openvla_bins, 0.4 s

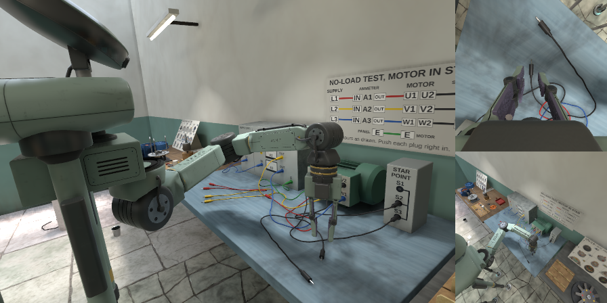R 247 205 619, 4 99 14, -90 -2 44, 26. Base. Camera 437, -8 -97 -23

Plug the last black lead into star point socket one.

129 132 130 128 129 128 56 128 128 128
